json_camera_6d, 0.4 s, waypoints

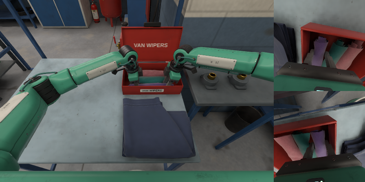R 167 -37 729, -21 63 75, 0 77 -64, 40. L 5 -35 732, 21 61 76, -1 -78 63, 40. Base. Head 0 50. Camera 577, 0 -64 -77
{"right": {"position": [0.167, -0.037, 0.729], "rotation": [0.978, 0.131, 0.164, 0.004, 0.768, -0.640], "gripper": 0.040}, "left": {"position": [0.005, -0.035, 0.732], "rotation": [-0.977, 0.142, 0.158, -0.011, -0.776, 0.630], "gripper": 0.040}, "base": [0.000, 0.000, 0.000], "head": [-0.001, 0.873]}

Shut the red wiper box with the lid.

{"right": {"position": [0.171, -0.088, 0.671], "rotation": [0.978, 0.131, 0.165, 0.005, 0.768, -0.641], "gripper": 0.040}, "left": {"position": [0.001, -0.086, 0.673], "rotation": [-0.978, 0.142, 0.156, -0.012, -0.776, 0.630], "gripper": 0.040}, "base": [0.000, 0.000, 0.000], "head": [-0.001, 0.871]}
